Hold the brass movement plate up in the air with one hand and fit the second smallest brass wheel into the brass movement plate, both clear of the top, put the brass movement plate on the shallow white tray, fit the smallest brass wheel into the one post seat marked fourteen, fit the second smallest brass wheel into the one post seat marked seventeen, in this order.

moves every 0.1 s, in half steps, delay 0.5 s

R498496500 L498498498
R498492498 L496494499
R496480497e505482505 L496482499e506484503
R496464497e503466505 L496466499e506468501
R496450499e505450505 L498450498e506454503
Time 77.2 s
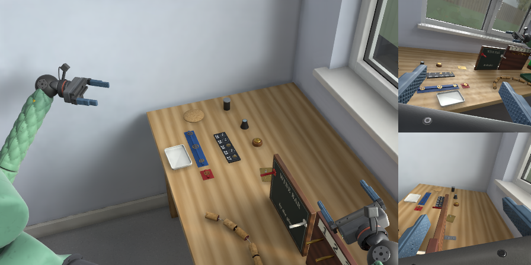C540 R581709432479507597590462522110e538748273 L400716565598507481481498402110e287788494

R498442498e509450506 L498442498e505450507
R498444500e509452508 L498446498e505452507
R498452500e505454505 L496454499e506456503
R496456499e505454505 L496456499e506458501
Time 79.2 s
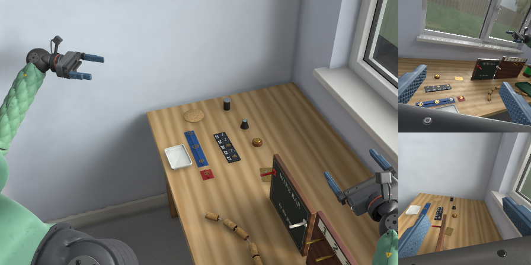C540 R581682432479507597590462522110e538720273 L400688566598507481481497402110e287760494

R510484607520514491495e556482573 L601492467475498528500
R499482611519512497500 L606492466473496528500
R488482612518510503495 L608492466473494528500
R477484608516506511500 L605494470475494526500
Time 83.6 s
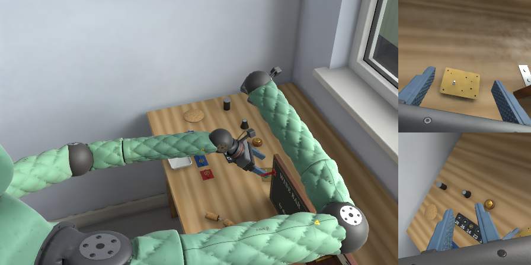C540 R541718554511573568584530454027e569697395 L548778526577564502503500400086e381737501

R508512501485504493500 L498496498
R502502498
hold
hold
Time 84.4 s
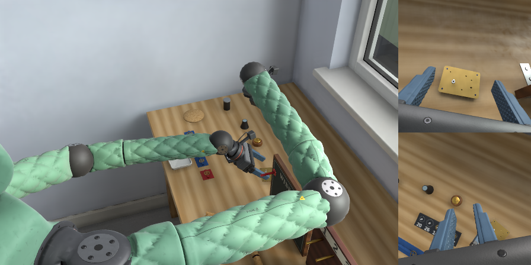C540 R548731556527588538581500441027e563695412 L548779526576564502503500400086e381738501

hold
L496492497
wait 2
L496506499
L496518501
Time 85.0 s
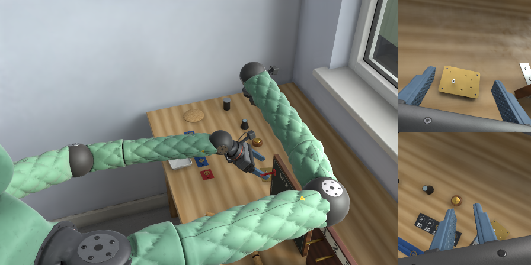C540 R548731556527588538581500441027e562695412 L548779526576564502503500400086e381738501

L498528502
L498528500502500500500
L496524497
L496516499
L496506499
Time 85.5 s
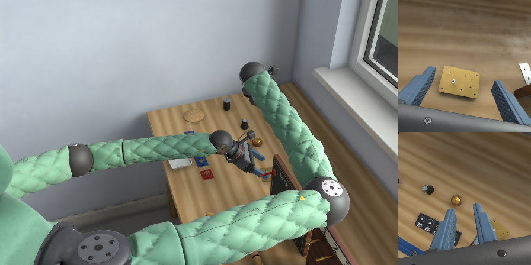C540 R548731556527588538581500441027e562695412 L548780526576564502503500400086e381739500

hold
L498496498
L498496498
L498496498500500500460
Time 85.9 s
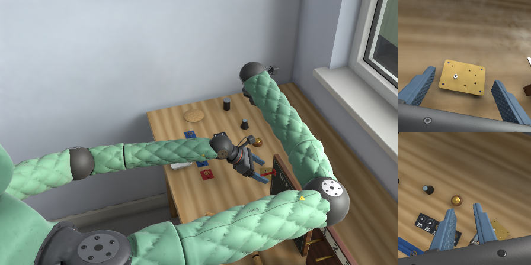C540 R548731556527588538581500441027e562695412 L548786526576565503503501400086e381741499

L496496499500500500460
L496494497500500500460
L496494497500500500460
L498496498500500500490
L498496500500500500490
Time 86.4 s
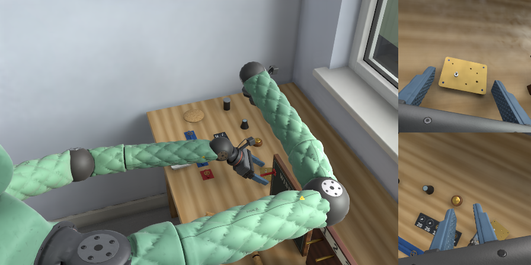C540 R548731556527588538581500441027e562695412 L548787526576565503503500400086e382741499

L498494498500500500490
hold
hold
hold
hold
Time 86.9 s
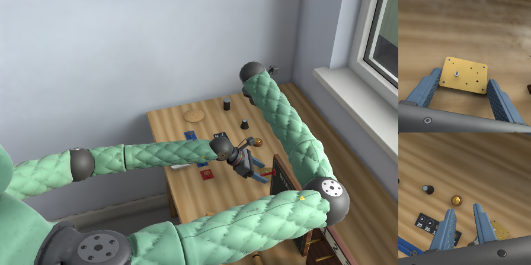C540 R548731556527588538581500441027e562695412 L548787526576565503503500400069e382741499

hold
Re496490511
Re498474510
Re498466512
Re498466512 L496496497
Re498460512
Re498460510
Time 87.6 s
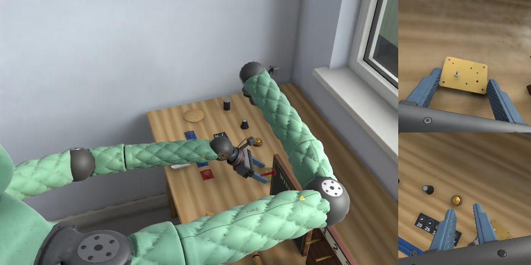C540 R548731556527588538581500441027e563694412 L548787526576565503503500400069e382741499

Re496460511 Le516500491
Re496468513
hold
hold
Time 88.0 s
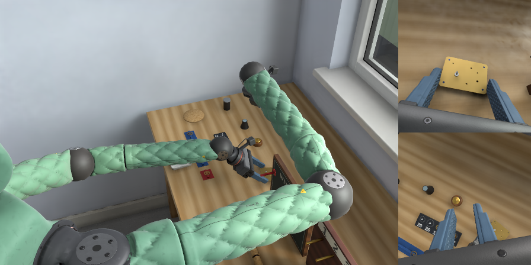C540 R548731556528588538581500441027e564685412 L548787526576565503503500400069e382741499

hold
hold
hold
R496494497 L496482499
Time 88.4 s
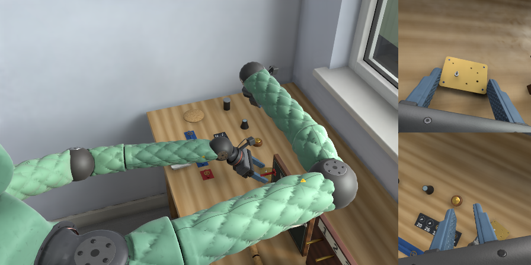C540 R548730556528588538581500441027e564677412 L548787526576565503503500400069e382740499

L494468501
L478450508500502498500
L458442517500506500500
L431444533500510500500
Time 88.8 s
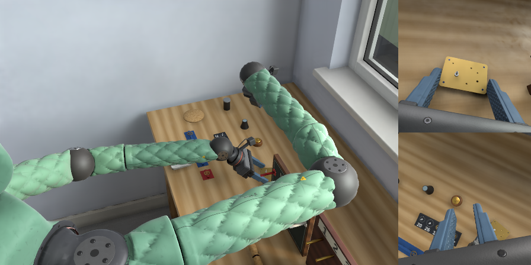C540 R548731556527588538581500441027e564677412 L548787526576565503503500400069e382741499

R496498499 L411456541500512500500
R489506502 L400474547500514500500
R481520505 L398480549500516500500
R465540512500498500500 L400486547498516500500
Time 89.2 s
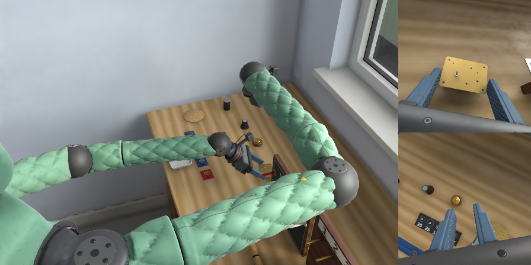C540 R548731556527588538581500441027e564677412 L544779528576565502502500400069e377738503

R452562518500496500500e481524541 L398486547498514500500
R441576522500496500500e475532548 L398486547500514500500
R435582523e470544556 L396488551500516500500
R431584524500496500500e468544555 L398482551500516500500
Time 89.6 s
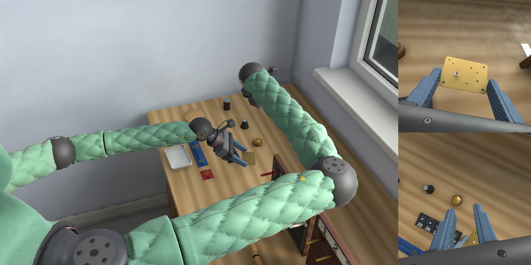C540 R546733556527588538581500441027e563678413 L525773537576565495492501400069e360736510

R435588523 L398490549500514500500
R439584524500496500500 L398486549500514500500
R439580524500496500500 L398484549500516500500
R448576517 L405484544500514500500
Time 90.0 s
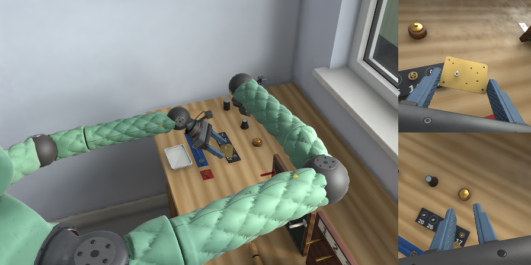C540 R538745560527588538582500443027e561682417 L507771546575565488484501401069e347738513

R457570515502498500500 L416486540500512500500
R472556509 L436488529500510500500
R485536503 L460492517
R496514499 L483496507
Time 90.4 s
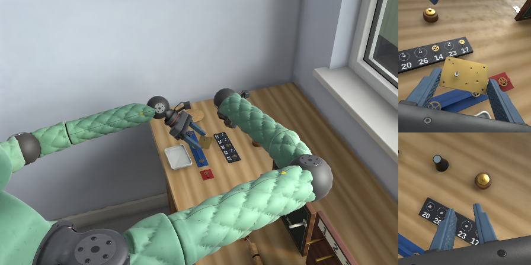C540 R523766566526589539584500445027e554692429 L484769558573565479472501404069e328736515

L491496503
hold
hold
R496504499e487506518
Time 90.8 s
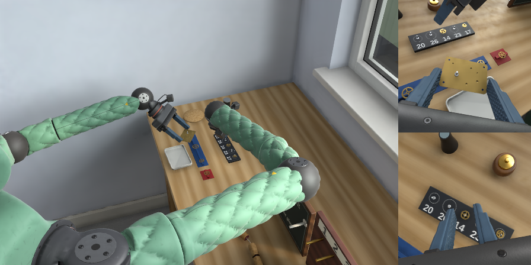C540 R517778569525588540584500446027e551698433 L471767564572565474465501406069e321735516

R496514501500498498500 L498496500
R496522501
R496524501
R496520499498500500500
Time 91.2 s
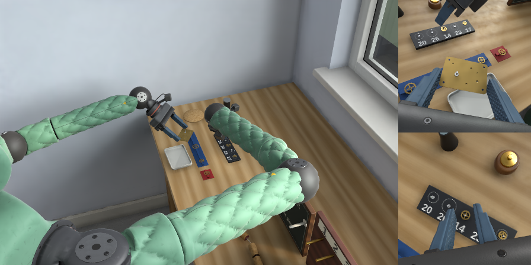C540 R517779569525588540584500446027e550699433 L470767565572565474466501406069e320735516

R496514499
hold
hold
R498496498 L498496498
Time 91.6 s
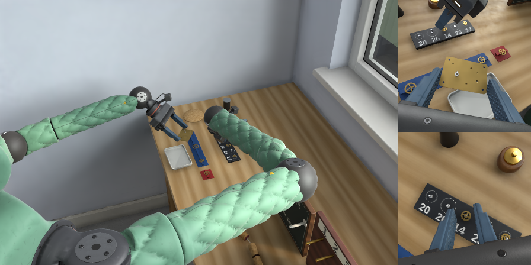C540 R516784569525588540585500447027e549700434 L470767565572565474466501406069e320735516

hold
R498496498500500500473
hold
hold
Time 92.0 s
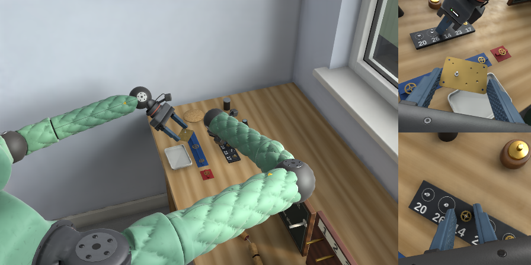C540 R516786569525588539585499447027e549701435 L470767565572565474466501406069e320735516

R498496500
hold
hold
R498486498
R498476498
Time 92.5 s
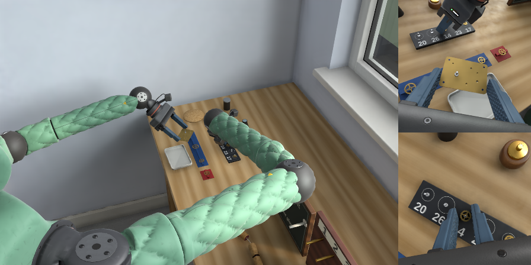C540 R516786569525589539585499447016e549701434 L470767565572565474466501406069e320735516

R498466500
R492462499500498500500
R471452493500488500500
R446446486500476500500
R428444483500468500500e499480506
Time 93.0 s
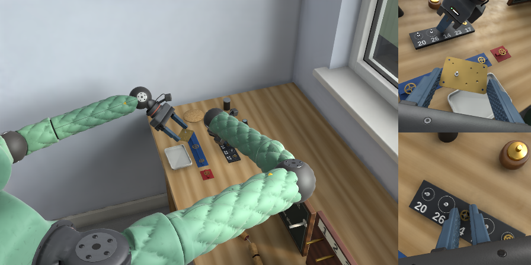C540 R516784569525589539585499447016e549700434 L470767565572565474466501406069e320735516

R418450481500462500500e499484504
R414456479500460500500e497488508
R414460481500460500500e497492506
R414460483500462502500e491490515
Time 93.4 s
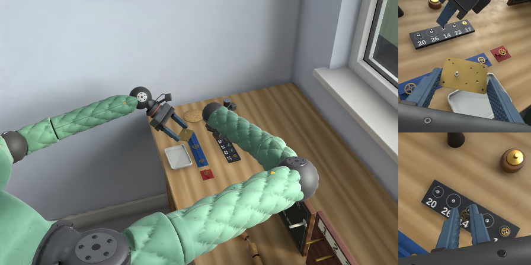C540 R513777569523588541588499452016e550698433 L470767565572565474466501406069e320735516

R412464482500460502500
R410470490500460500500
R419478498500464500500
R441494510500476500500
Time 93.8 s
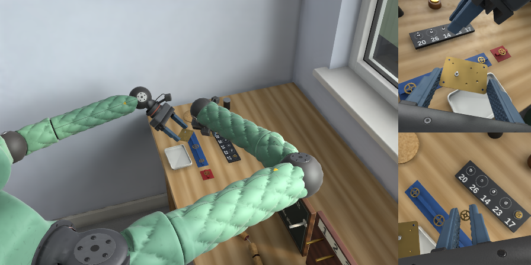C540 R496767565512588546597499477016e552693432 L470767565572565474466501406069e320735516

R467506514500488500500
R486508512
R495500503502498500500
hold
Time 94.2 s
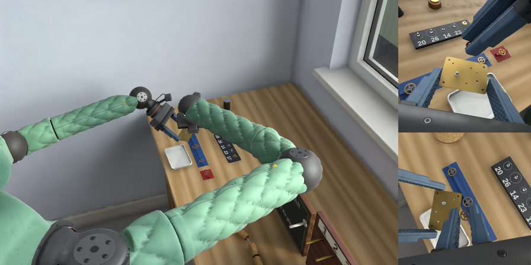C540 R479761562499588547600499504016e551690433 L470767565572565474466501406069e320735516

hold
hold
hold
R497500508
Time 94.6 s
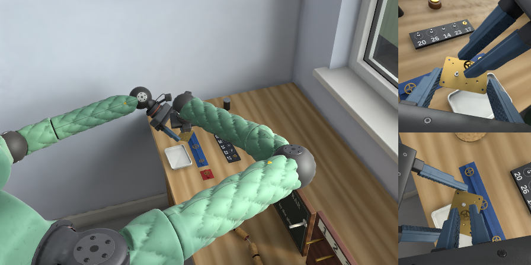C540 R473762565494588547599500513016e548691437 L470767565572565474466501406069e320735516

R495502515
R495502519
R495502517
R494502509
R498502502
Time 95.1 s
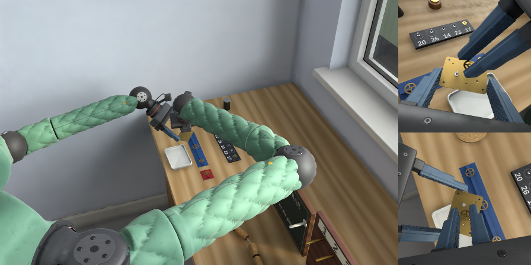C540 R473762565494588547599500513016e548691437 L470767565572565474466501406069e320735516

R498502498
R498502498
R498500500
hold
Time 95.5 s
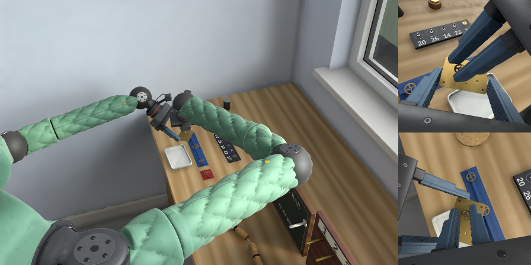C540 R472764569494588547599500513016e546692440 L470767565572565474466501406069e320735516

R496498499
R496498497
hold
R499498496
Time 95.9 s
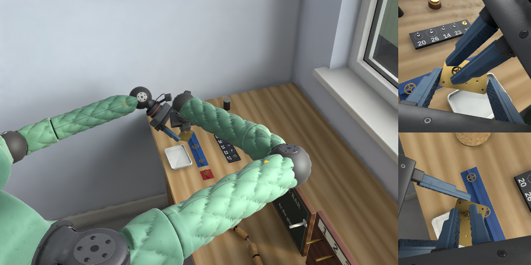C540 R472765569494588547599500513016e546692440 L470767565571565474466501406069e320735516

R500498498
hold
L496496499500500500500
R498498502
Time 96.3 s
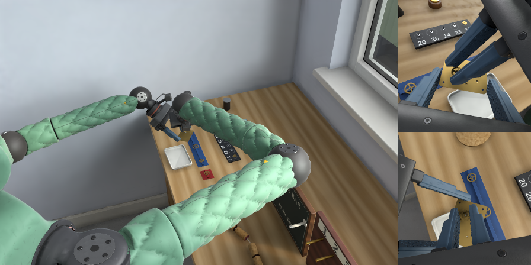C540 R472765569494588547599499513016e546692440 L470767565571565474466501406069e320735516

R498498500
hold
hold
hold
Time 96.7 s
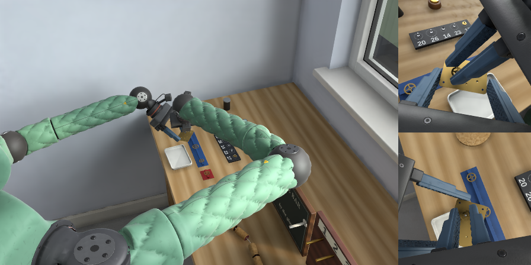C540 R472765569494588547599500513016e546692440 L470767565572565474466501406069e320735516

R498498498
R498500498
hold
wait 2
R498500498
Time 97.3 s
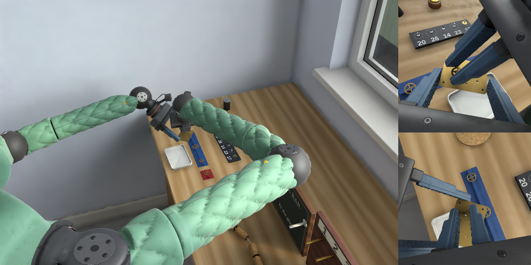C540 R472765569494588547599500513016e546692440 L470767565571565474465501406069e320735516

R498502500
R498502500
R498502500
hold
hold
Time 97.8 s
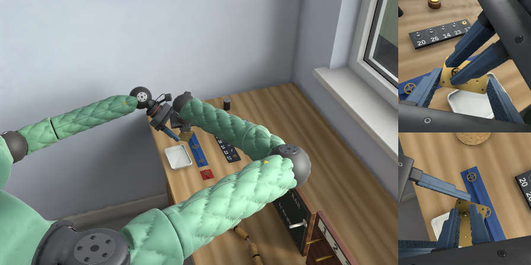C540 R472766569494588547599500513016e546693440 L470767565571565474465500406069e320735516

hold
R498498498500500500510
R498498498500500500506
hold
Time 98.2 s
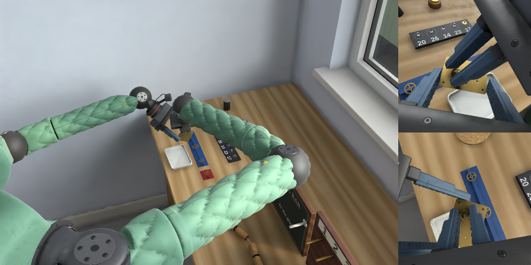C540 R472767569494588547599500513016e546693440 L470767565571565474465500406069e320735516

hold
R498490500
R498478500e492494511
R505472485500504500500e499486504
R519476461500512500500e516494480
